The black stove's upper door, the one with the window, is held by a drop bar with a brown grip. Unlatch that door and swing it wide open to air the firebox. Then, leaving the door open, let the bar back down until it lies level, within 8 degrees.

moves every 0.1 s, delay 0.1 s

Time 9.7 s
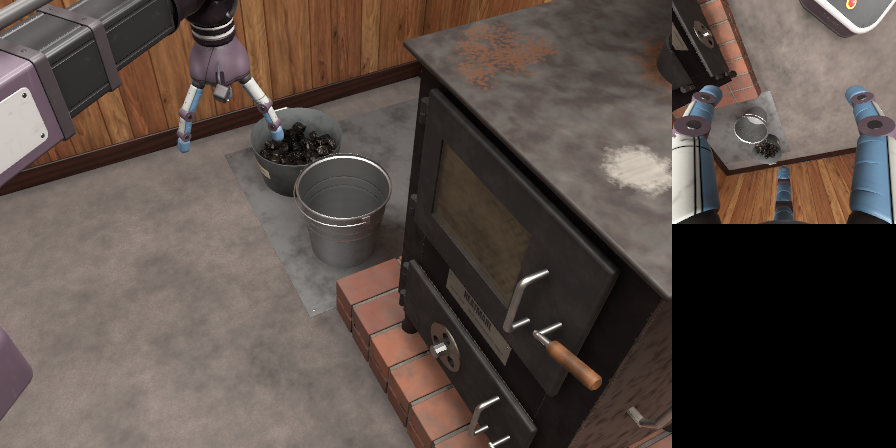C546 R459647448500600500406500534142t500418647i571541647m429541647e447585427

hold
R506500499502502499500t500506500i495497500m505497500
R516500496505505497500t500512500i490494500m510494500
R530499492509508494500t500511500i490494500m510494500
R543497488512512491500t500509499i491495499m509495499
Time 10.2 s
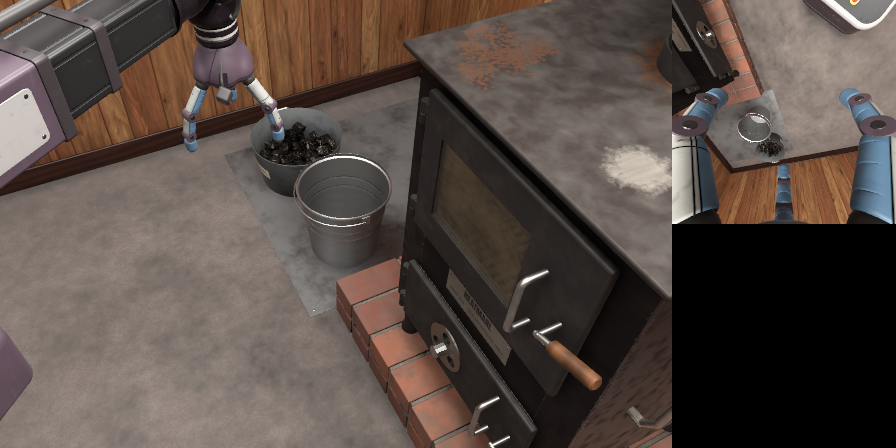C546 R462647448502600503407501537130t500427647i563536647m437536647e448585425

R552495484514514490500t500506500i491495500m509495500
R558493480515516489500t500505500i490495500m510495500
R560491476515516489500t500506500i490494500m510494500
R562490472514516489500t500507500i490494500m510494500
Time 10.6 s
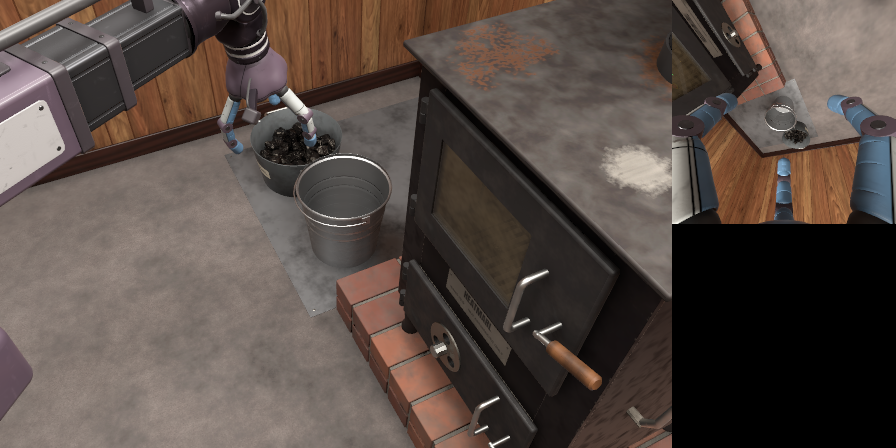C546 R482645442516597519416504553104t500436647i551529647m449529647e457585411

R561489469513516489500t500508500i490494500m510494500
R561488466512516489500t500508500i496498500m504498500
R559487463511516489500t500508500i496498500m504498500
R558487460510516490500t500508500i497498500m503498500
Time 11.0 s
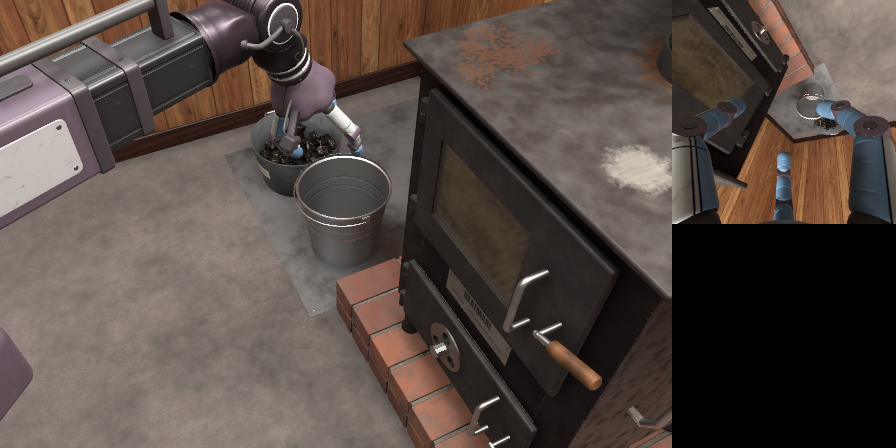C546 R502641432532591528427504568086t500446647i543525647m457525647e465585397

R556487458509516490500t500508500
R555487456508515491500i488493498m512493498
R553488455508515492500t500501500i499499500m501499500
R552488453507515492500t500505499i495497499m505497499
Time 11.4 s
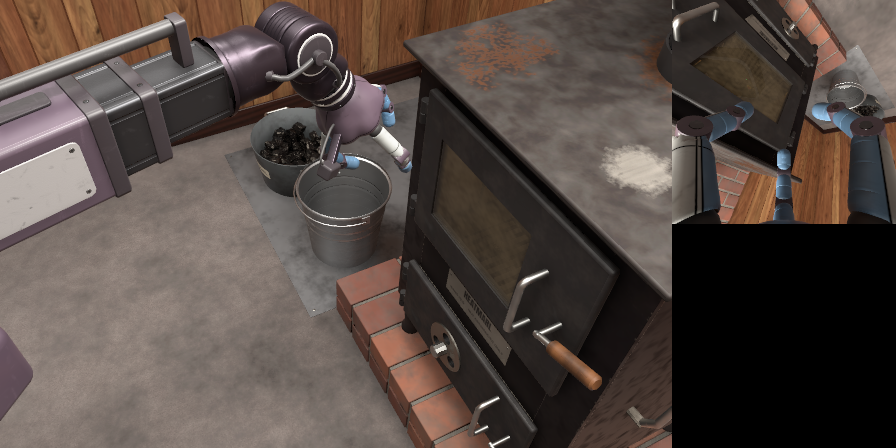C546 R519638420544585530439503579070t500453647i536521646m464521646e471585387

R551489451506515493500t500501500i504503501m496503501
R549489450505515493500
R548490448505514494500
R546490447505514494500i502501500m498501500
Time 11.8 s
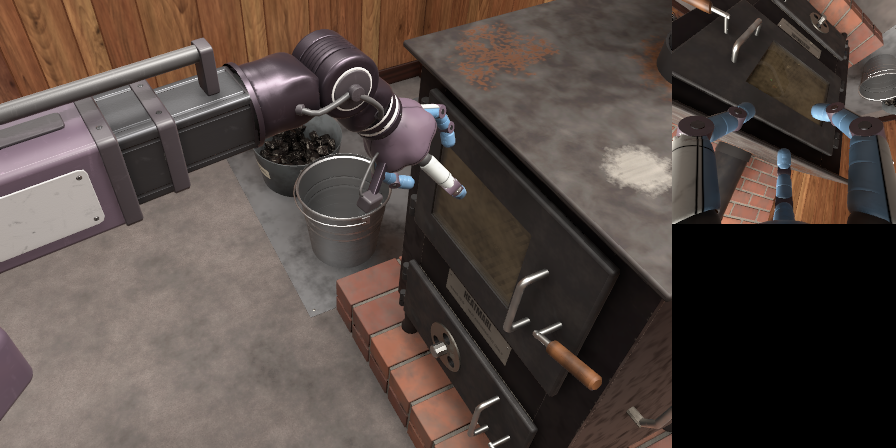C546 R538633401556578528455501589074t500455647i538523647m462523647e482585372

R545491445504514495500
R543492445504515495500
R542493443504515496500
R541494442504515497500
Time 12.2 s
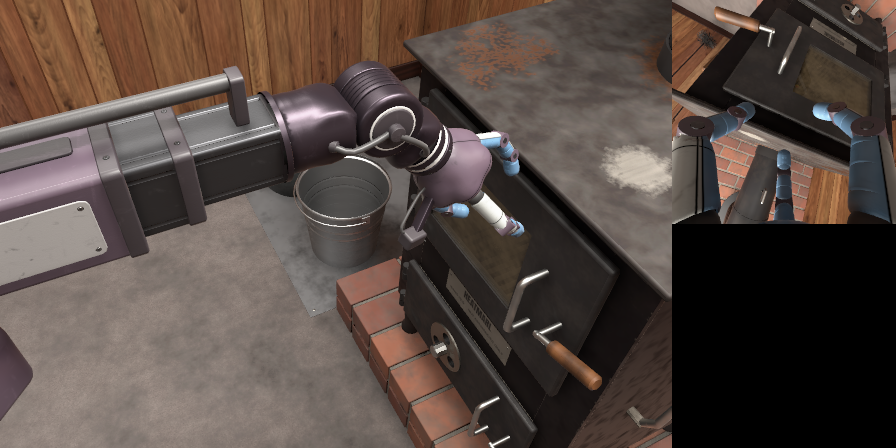C546 R551631385563574523468499595075t500455647i539523647m461523647e488585363

R540495441503514497500
R539496440503514498500
R535497444503514499500
R529498451503512499500
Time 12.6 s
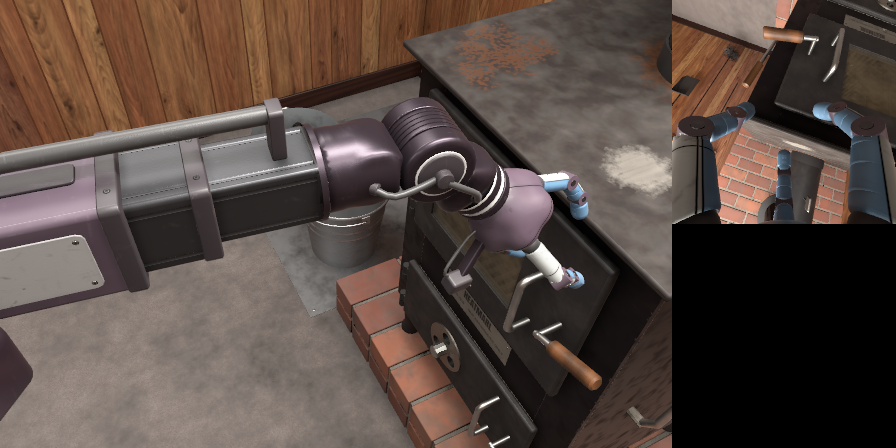C546 R566629363569571514485495599075t500455647i539523647m461523647e499585348

R520499466502509500500
R511499481
hold
hold
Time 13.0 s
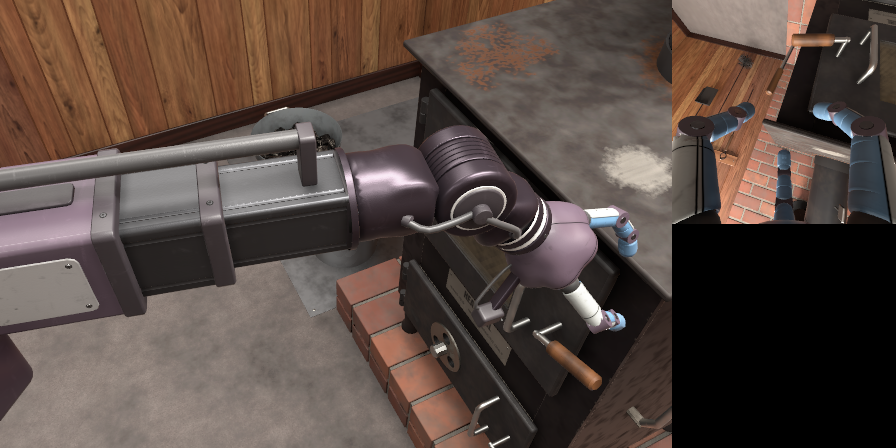C546 R571629355570571511492493599075t500455647i539523647m461523647e503585343

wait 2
R500500500
R500503500e500503501
R500509500e500509501
R500516500e499516501
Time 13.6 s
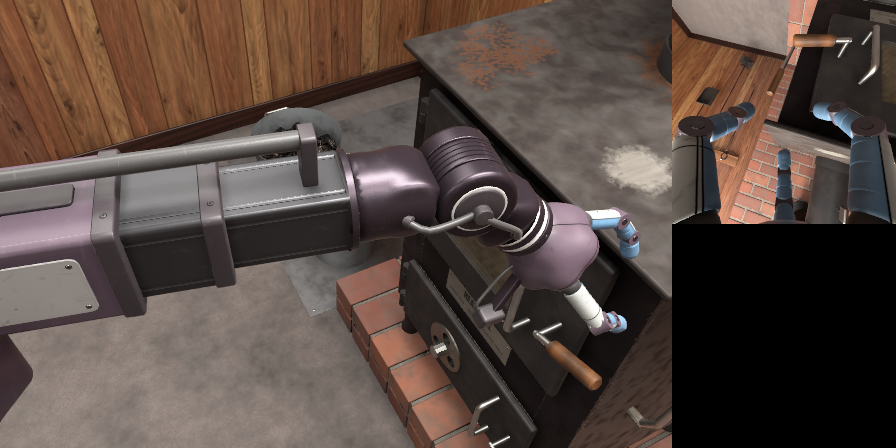C546 R571629354570571510493493599075t500455647i539523647m461523647e504586343

R500523500e500522501
R500530500e501526501
R500534500e502529501
R500535500e502529501
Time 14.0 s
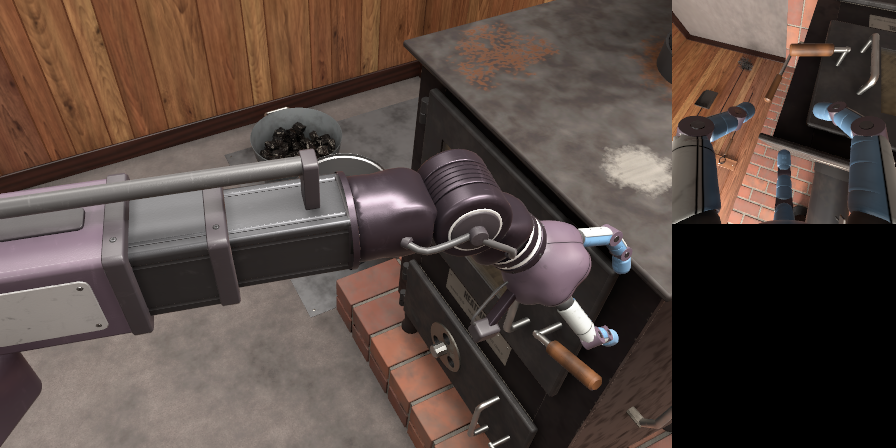C546 R571637354569571510493493599075t500455647i539523647m461523647e504592343

R500534500e502529501
R500533500500500498500e500529501
R500533500e501529501
R500533500e500529501
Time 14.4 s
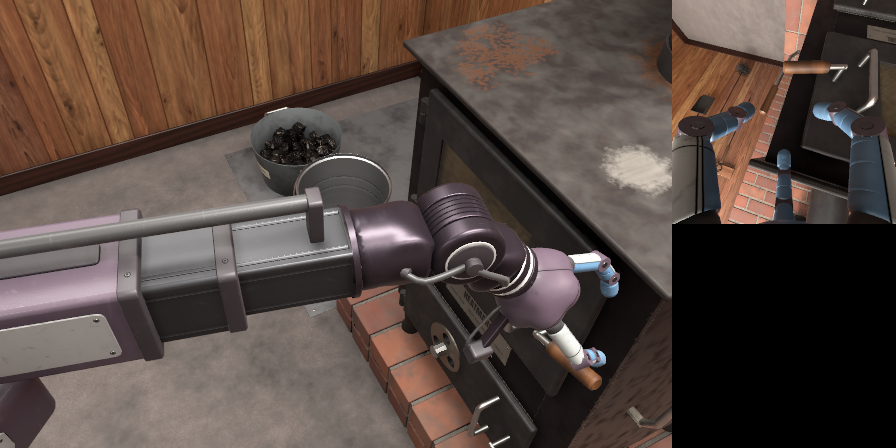C546 R571649354569572510493493600075t500455647i539523647m461523647e504604343

R500533500e500529500
R500533500e500529500
R500532500e500529500
R500532500e500529500
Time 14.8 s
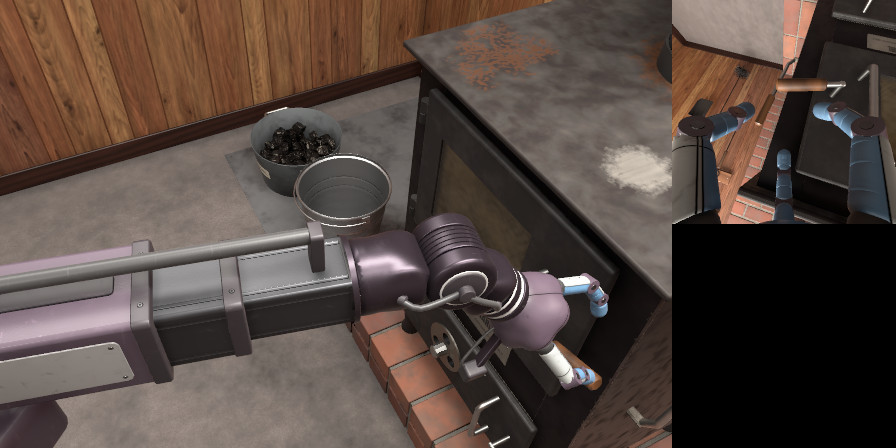C546 R571659354569572510493493600075t500455647i539523647m461523647e504614343

R499533500e500529500
R500533500e501529500
R500534500e501529500
R500532500e500529500
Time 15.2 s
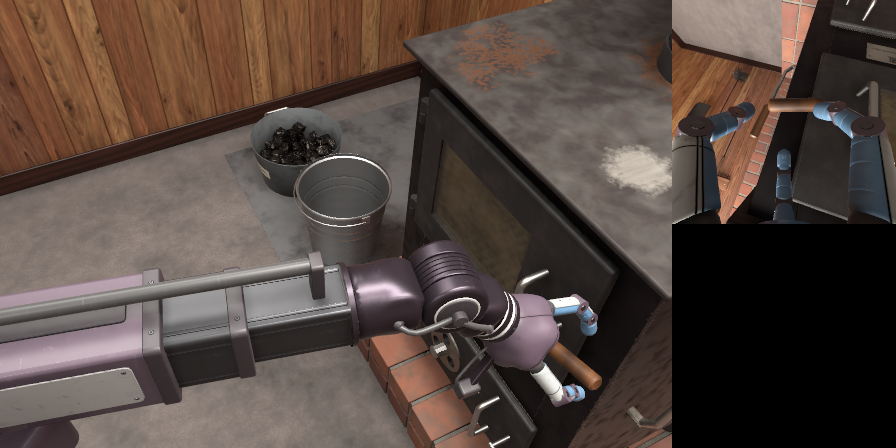C546 R571667354569572510493493600075t500455647i539523647m461523647e504622343

R500528500e498529500
R500521500e497524500
R500513500
hold
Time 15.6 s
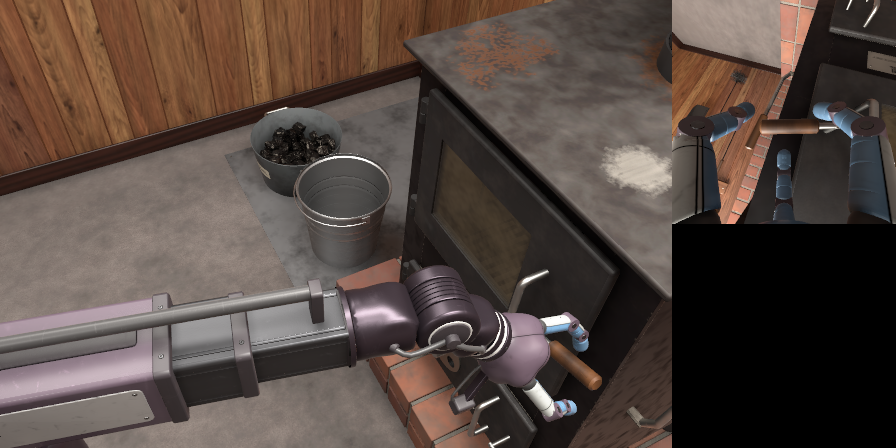C546 R571676354570571510493493600075t500455647i539523647m461523647e504632343

hold
hold
R507500503t500501500i499499500m501499500
R513501506500500501500t500505500i496497500m504497500
R520505508500500504500
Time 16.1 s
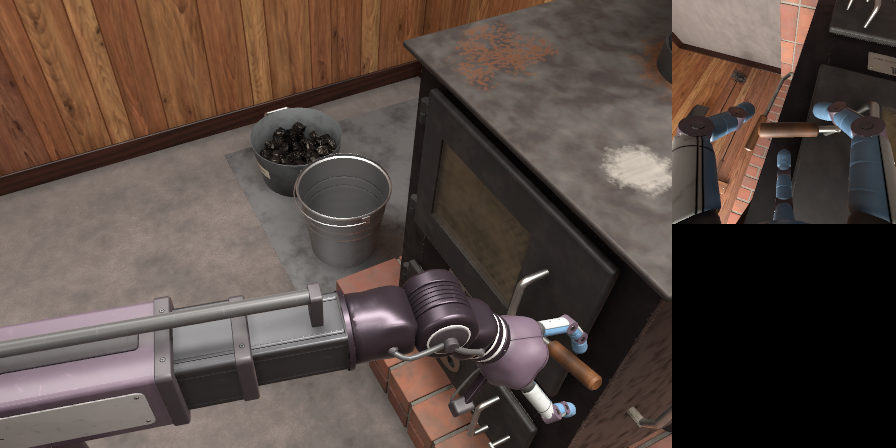C546 R572677355570571510493493599074t500455647i539523647m461523647e505633344

R523508507499500506500t500505500i496497500m504497500
R521511505499500509500t500505500i495497500m505498500
R517513503498500510500t500507499i492496498m508496498
R512512501499501509500t500502500i498499500m502499500
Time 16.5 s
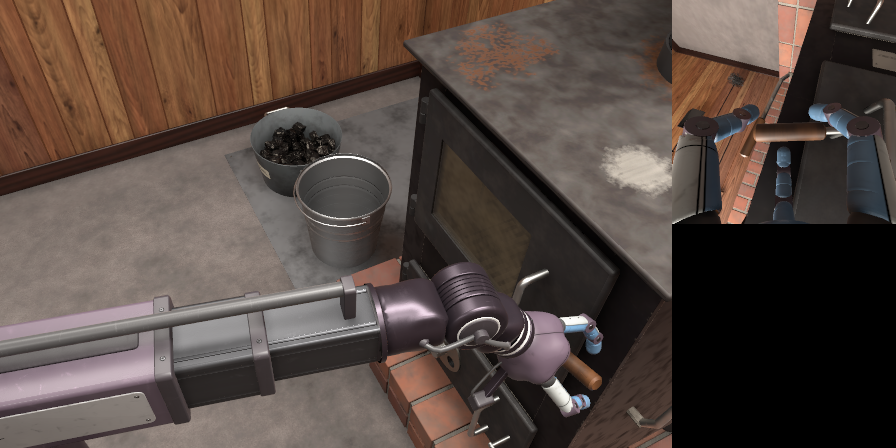C546 R578679357566574510493493600063t500461647i535520647m465520647e513633346

R508510499499501507500m501500500
R504506499i502501501
Rm499500500
R500501500500500501500
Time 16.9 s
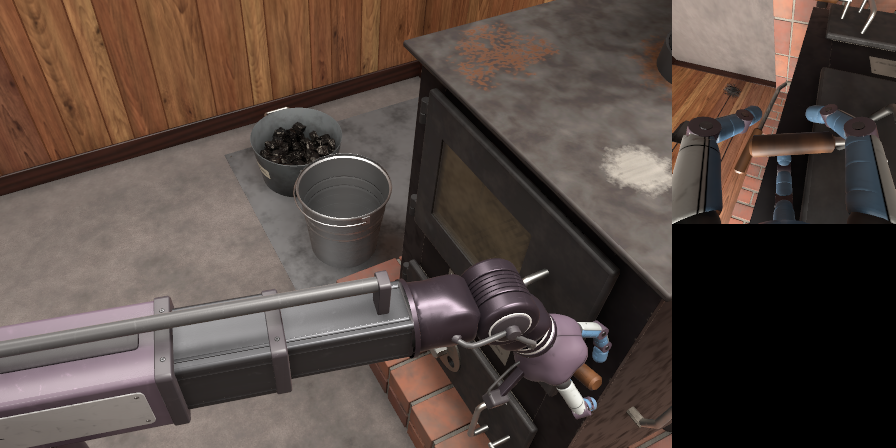C546 R581682357560580508495494600058t500463647i532518647m469519646e520633347

hold
R500500500
hold
Rt500506500i495497500m505498500
R500500500500500501500t500512500i490494500m510495500
R501501500t500512500i489494500m510494500
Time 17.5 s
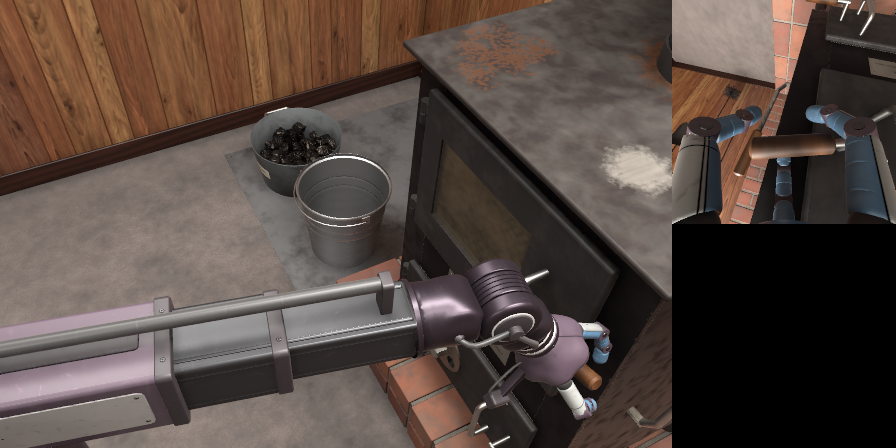C546 R581683357559580508495494600056t500464647i532518647m468518646e521633347

R501501500499500502500t500513500i489494500m510494500
R501502500t500513500i489494500m510494500
R501502499t500506500i490494500m510494500
R500500500500499500500t500506500i495497500m505497500
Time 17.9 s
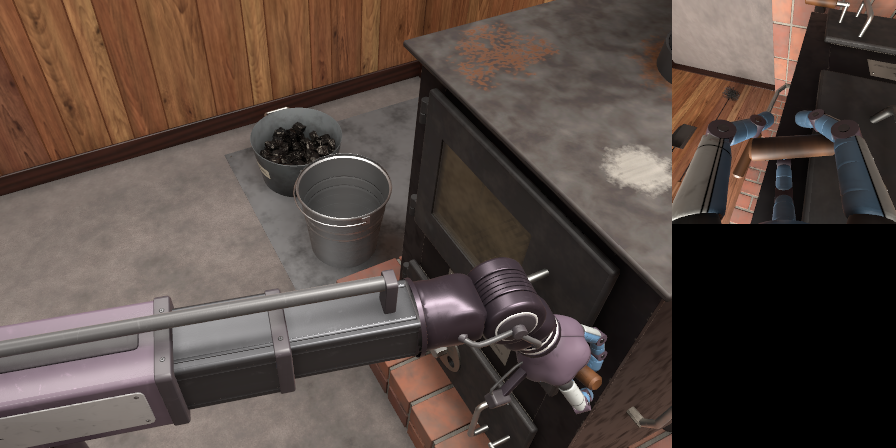C546 R581683357557581508495494600027t500480647i519511647m480511647e522633347

R499496500499497497500i496498500m504497500
R497491502497495492500t500505498i495497497m504498498
R496485504494493488500t500501500i499499500m502499500
R495482506491491485500
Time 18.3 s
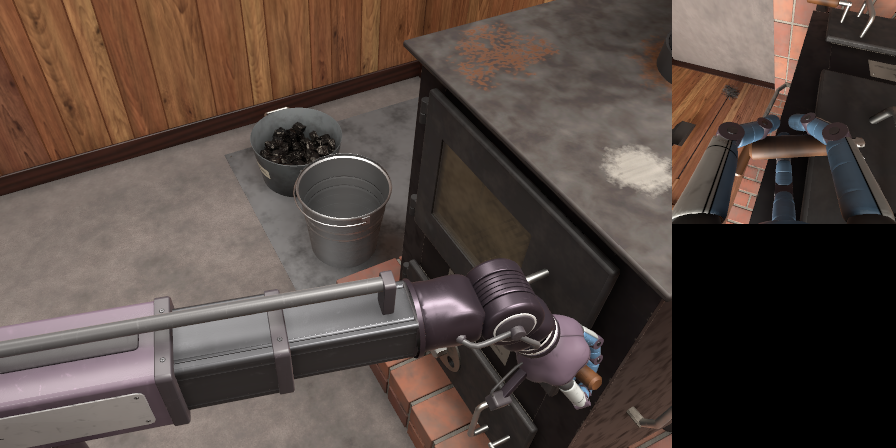C546 R581682357559580508492496600012t500486647i512507647m487507647e520633347

R495481508489489485500i501501501
R496482509486488486500t500501499
R497483511485488488500
R497485512484488489500t500502499
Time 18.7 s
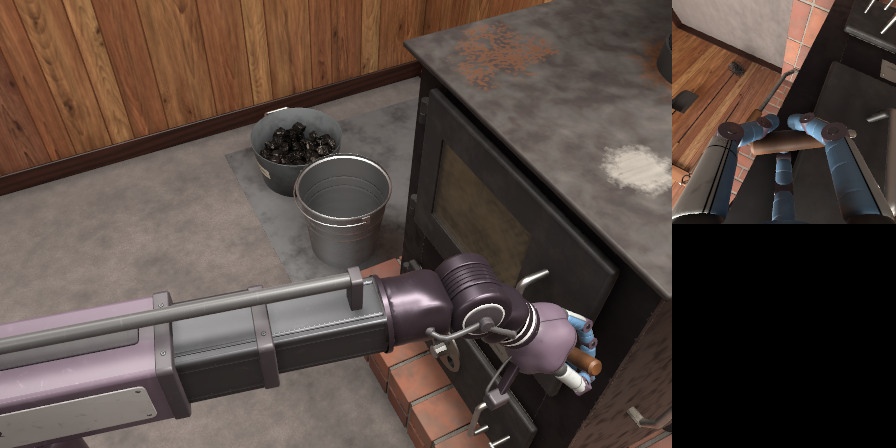C546 R580676359572569507480511597013t500485647i513507647m487507647e511633350

R496486513483488490500i499501499
R495488514483488491500t500502499
R495489515482488491500i498501499
R495490515482488493500i497501499
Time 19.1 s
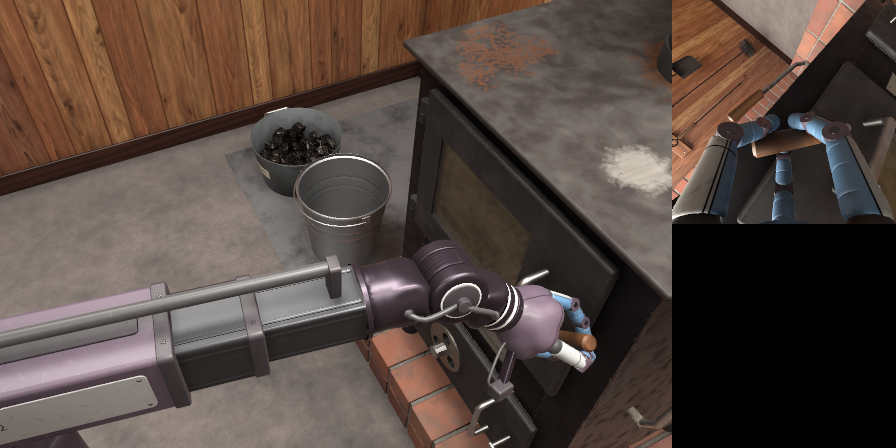C546 R579671362578563505471530591013t500485647i514506647m487507647e507633353

R494491516481489494500i497502499
R494493516481489495500
R494494517480489496500i496503499
R494496516481490497500
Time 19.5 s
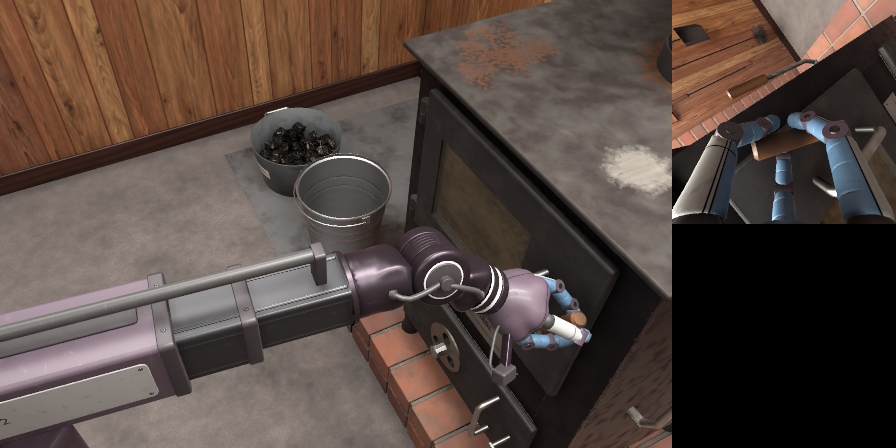C546 R577668367582557502462552576013t500486646i514505647m487507647e503633359

R495497514484492498500t500501500i495504499
R496498512488494499500
Ri494505499
hold
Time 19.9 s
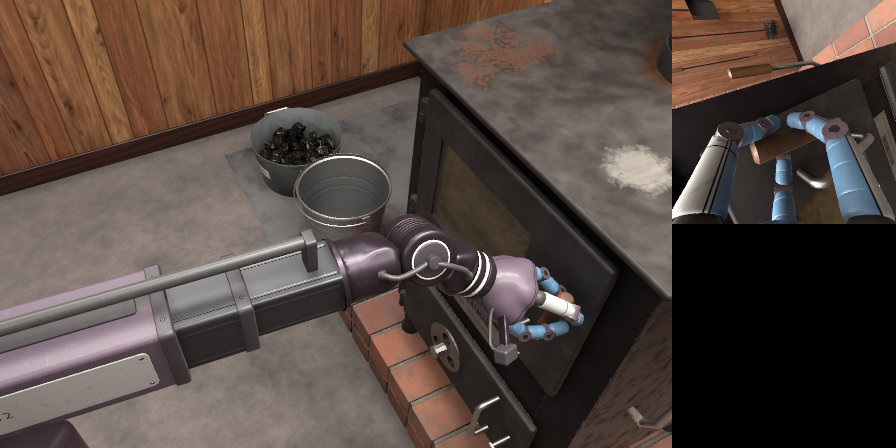C546 R576667371584555500457565563012t500487646i514505646m487507647e501633362

Rt500499501i493506500
hold
Rt500499500i493507499
R499500502
R493500500501502500500i492507498
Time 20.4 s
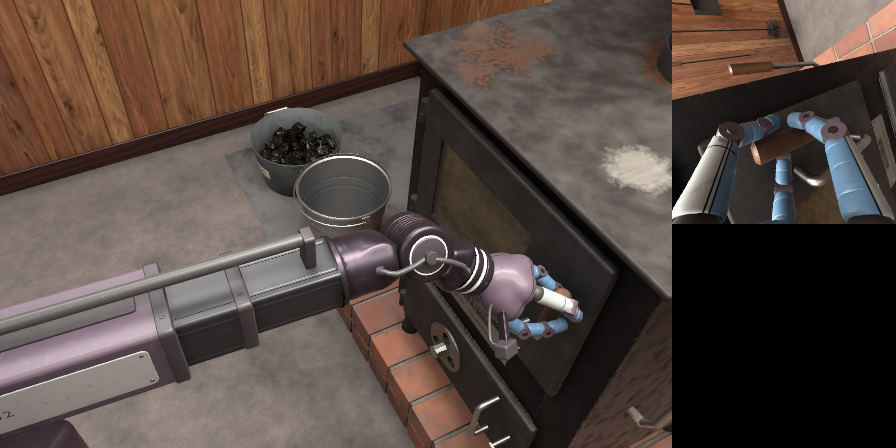C546 R576667371584555500457567560013t500486647i514505647m487507647e501633363

R486500497501505500500i493507498
R473500493501509501500
R460501489501513501500i494507498
R447501487501517501500i494507499
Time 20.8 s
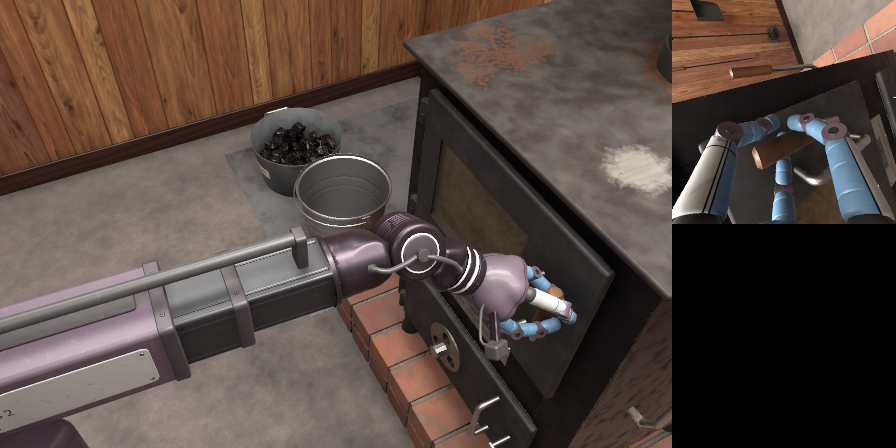C546 R572667370584554496459567562012t500486646i511507646m487507647e497633363

R437501486501520500500
R430501489501522500500i496506499m502499499
R428501491501522500500
R427501496501522500500
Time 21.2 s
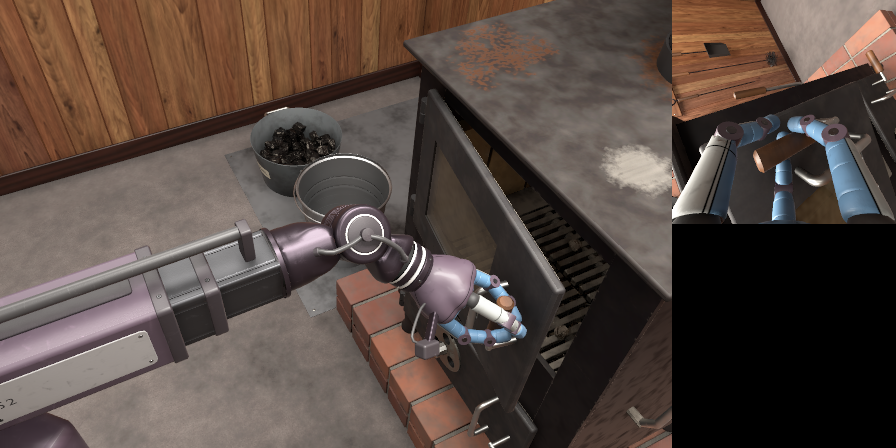C546 R551667365580555478474566570012t500486646i510508646m487507647e477633368

R428501500500522500500i498504500
R428501506500521500500
R428501510500520500500i499503501m503499499
R428501514500519500500i500502500
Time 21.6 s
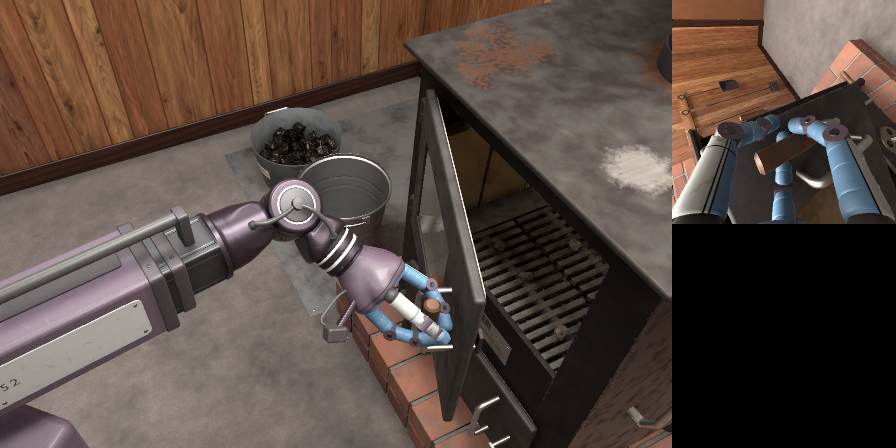C546 R530667364574555462489566574012t500486646i509509646m487507647e464633373

R429501517500518500500i500502500m503499498
R431501521500516500500i500501500
R432501525500513500500
R434501530500510500500i500500501
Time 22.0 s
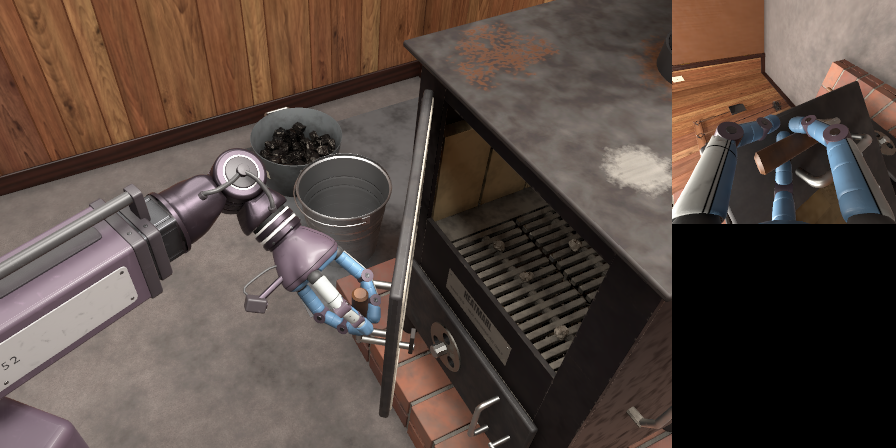C546 R507667369566555449504566575012t500486646i511510646m488507646e449633383

R435501533500508500500
R437501536i500499500
R438501539500502500500m502500500
R441501543500498500500
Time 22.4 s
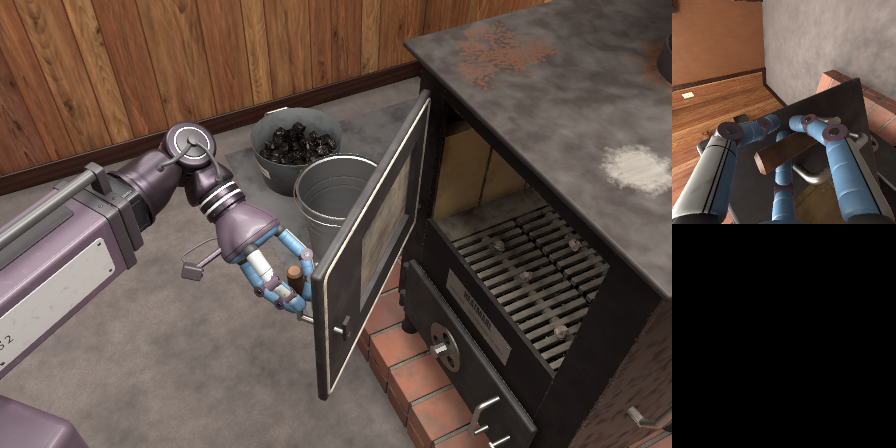C546 R483667380561555443511566575012t500486646i512509647m488507646e431633396

R444501547500496500500i500499500
R447501550499494501500m501500500
R450501552498492501500i501499500
R454501555497490503500
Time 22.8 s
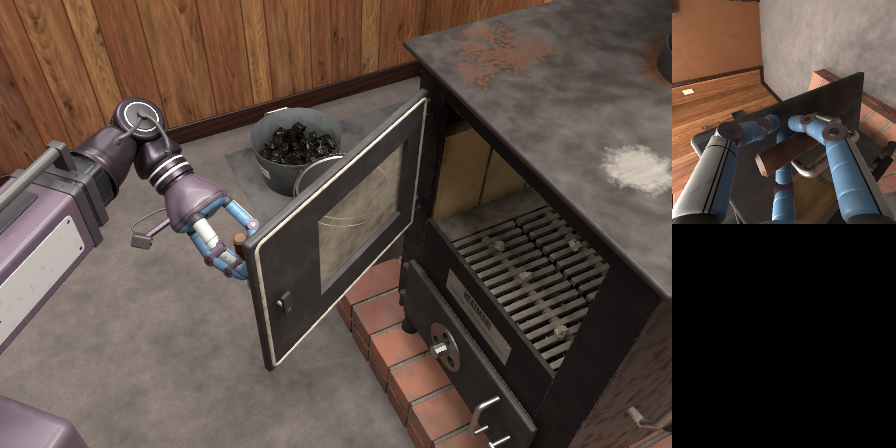C546 R467666394563555445508566575011t500486646i511508647m489506646e419633404

R457501557496488504500
R460501560494486505500
R463501561493485505500m501501500
R467501563491485506500
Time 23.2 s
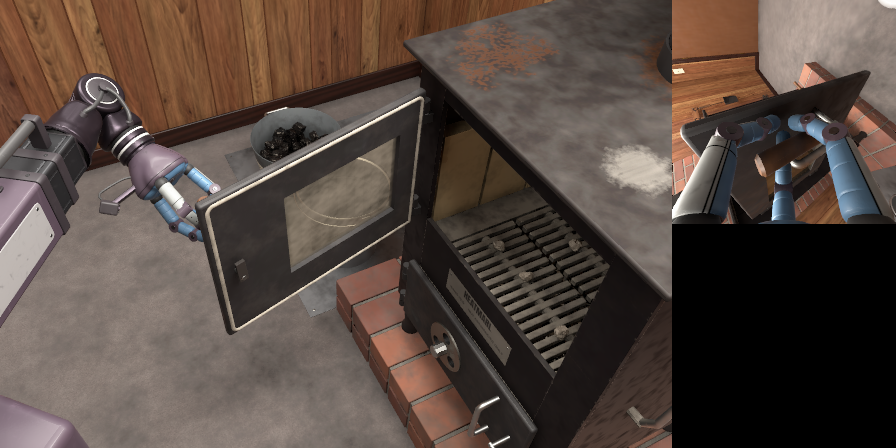C546 R452667413568555451496569572012t500486646i512507647m488506647e406633418

R470501565491485506500t500499501
R474500566490485506500t500497502
R477500566489485506500m506502498
R481500564488486506500t500497502
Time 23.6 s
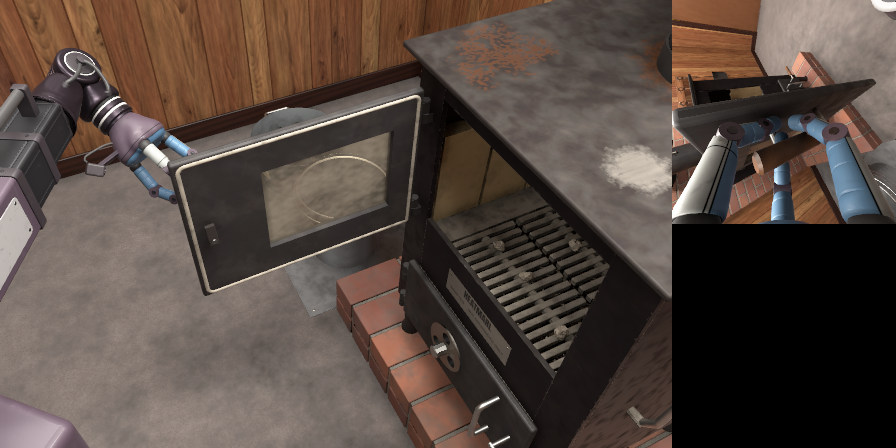C546 R442667434572555457480575563013t500488646i512507647m484506648e396633435

R485500562489487506500m507503498
R488500558490488505500t500497501m507503498
R491500553490488505500m507504498
R491501545489487505500t500500499m507504498
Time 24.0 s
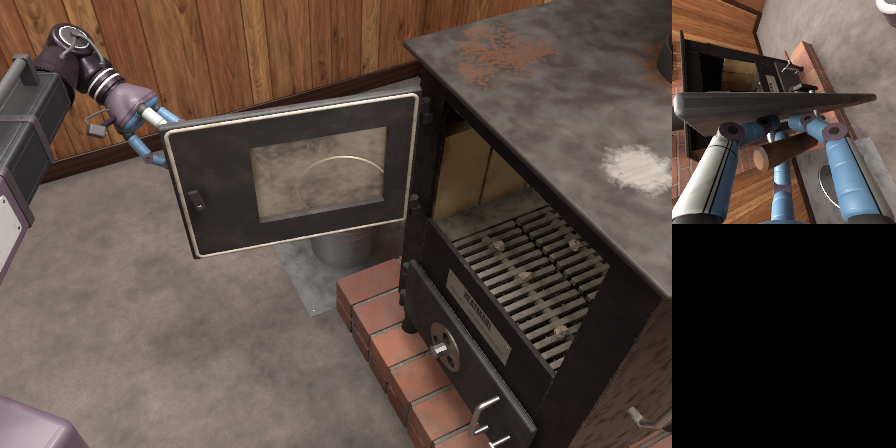C546 R437666455574555461467580549013t500485647i512507647m486505647e391633453

R491501536487485506500m507504498
R489502525486484507500m507504498
R488502515485483508500t500501500m506505498
R485504509485482509500
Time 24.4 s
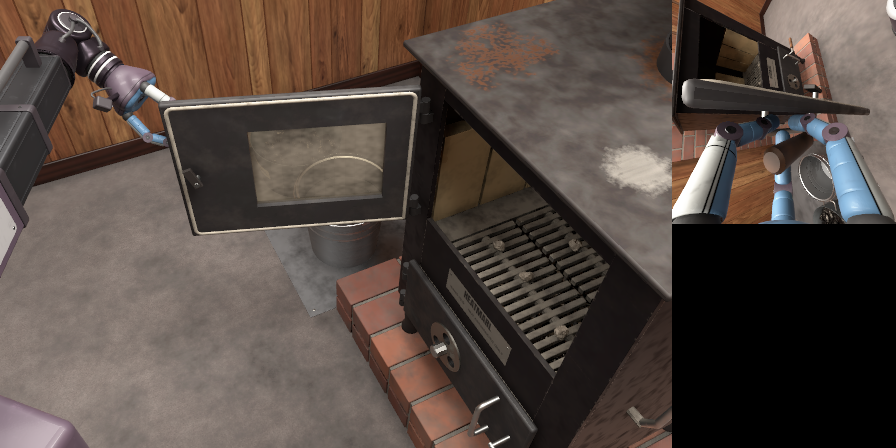C546 R434667469577554466454584529011t500485646i512507647m489505646e386633465

R483506505486481510500m503505499
R480510504487481511500m502505500
R478513502490482513500
R477519501494484515500m501505501
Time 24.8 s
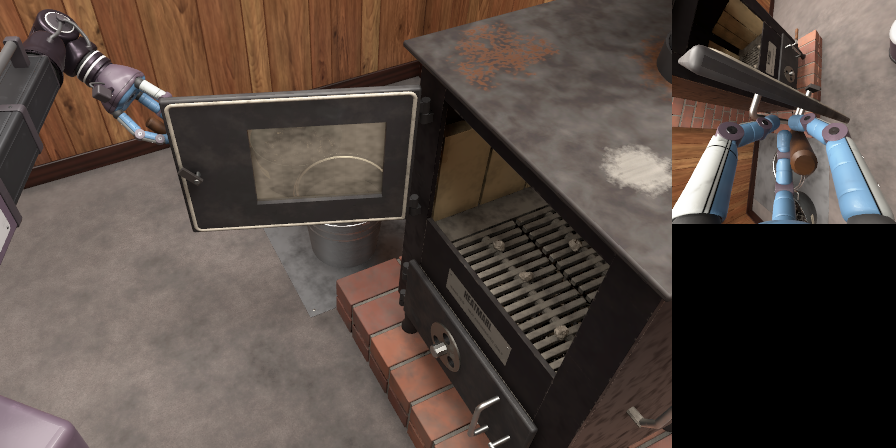C546 R429668471577557472443581508010t500486647i512507647m491506645e382633463

R478523499499487516500m500506501
R483524498503492515500m499506502
R489520498504496513500m498507502
R495514499m497506503
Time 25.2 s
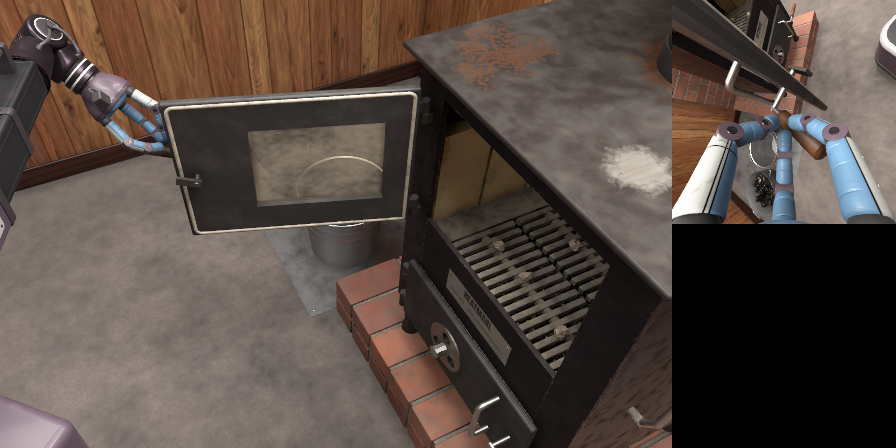C546 R421675471570568481430571494010t500486647i513506647m491507645e380633458

Ri498502500
hold
R500501500501500501500i497504500
Ri497505500m500499499
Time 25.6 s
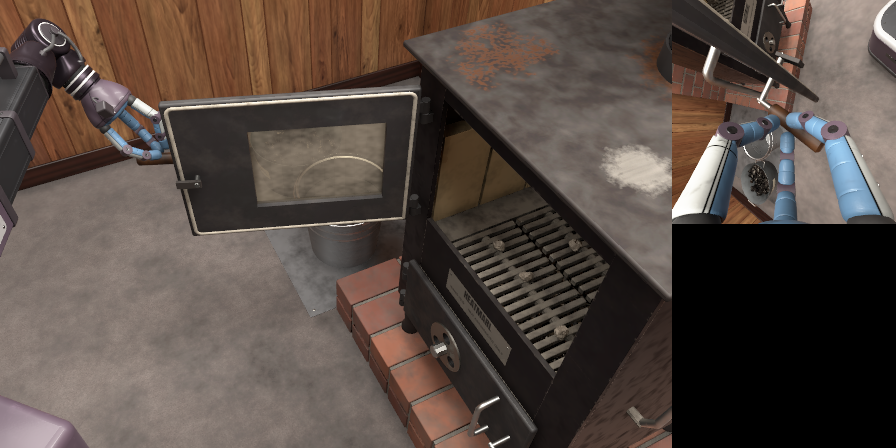C546 R420678471566574484425566495014t500486647i513504646m488512648e381633456

Ri497506500m500498499
Ri497506500m500498499
R496497500500498498500t500495500i502510500m495500499
R487493498499495495500t500489500i509513500m490503499
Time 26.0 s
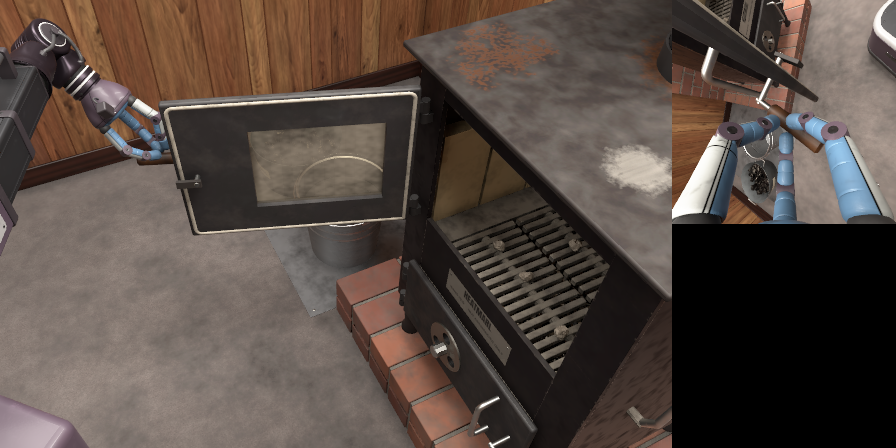C546 R420679471565574484424565496013t500486647i512505646m487511647e381633456

R473489495498491492500t500484500i516516500m485506499
R457487490498488491500t500483500i518510500m484508500
R445489487499487492500t500482500i517506500m485508500
R438492484500486495500t500482499i516504500m485509500
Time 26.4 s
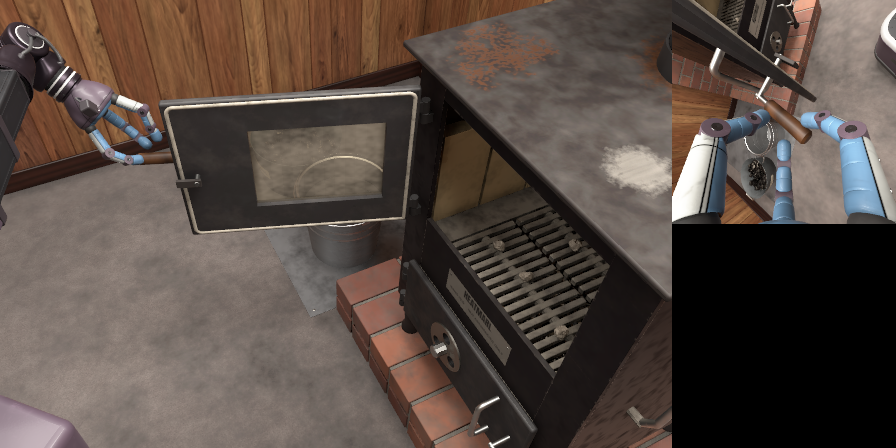C546 R413676470571569489430570489045t500470647i525519646m474515646e372633452

R441496483500488497500t500482500i516506500m485509500
R448498484500490499500
R463500488500493500500m493504500
R479500493500496500500
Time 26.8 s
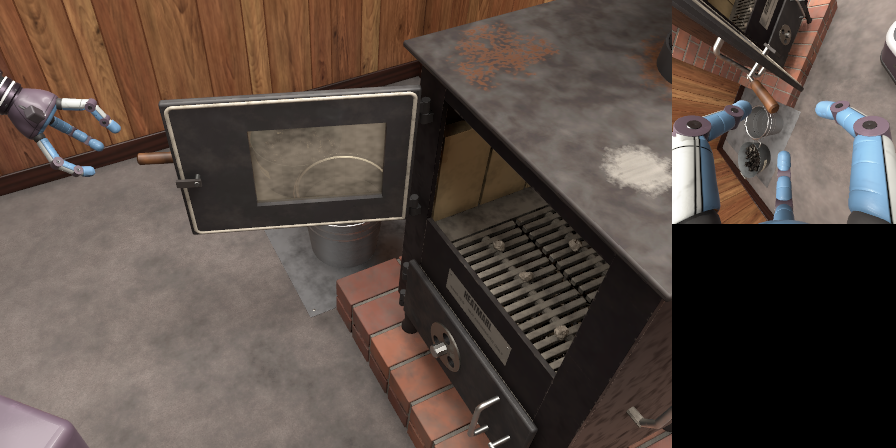C546 R392673465575566500436574478087t500448647i545526646m456526647e351633440

Ri501500500
hold
hold
hold
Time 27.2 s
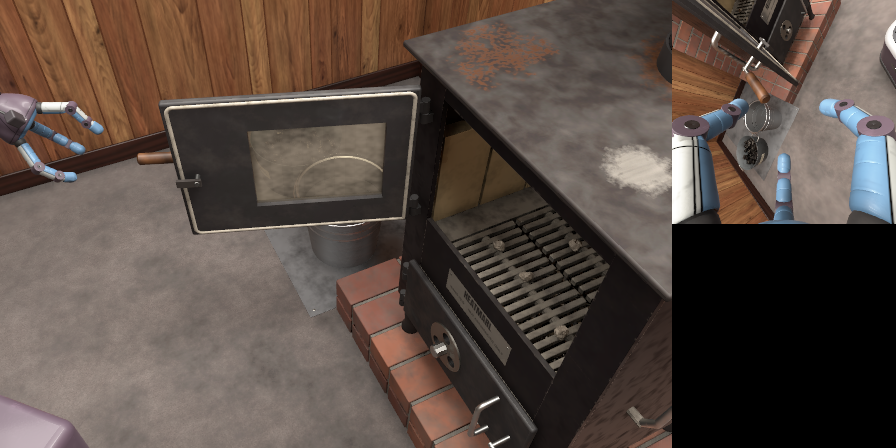C546 R388673463575566502436574477090t500447647i546526646m454527646e349633438

hold
hold
hold
hold
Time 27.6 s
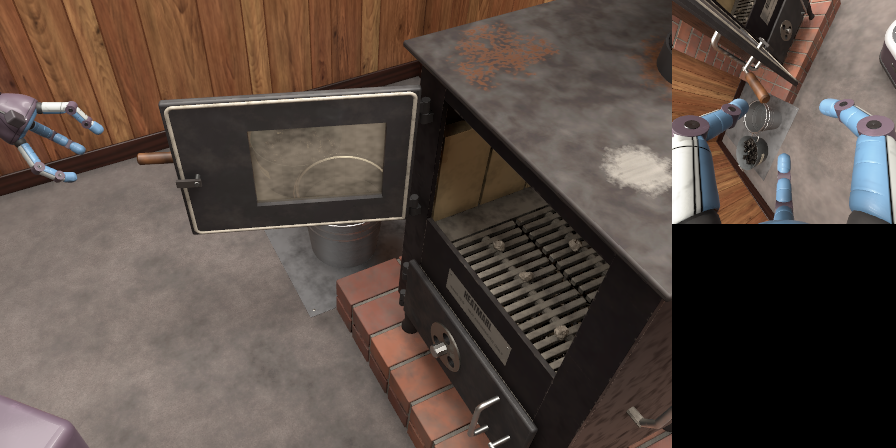C546 R388673463575566502436573477090t500447647i546526646m454527646e350633438

hold
hold
hold
hold
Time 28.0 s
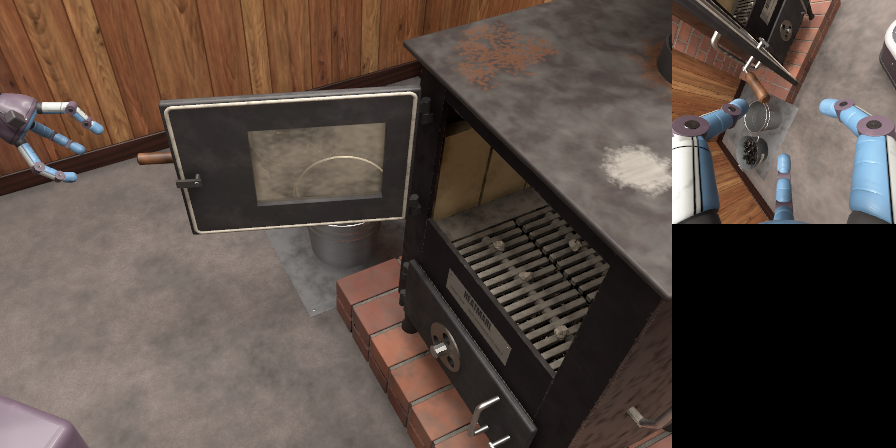C546 R388673463575566502436573477090t500447647i546526646m454527646e350633438

done
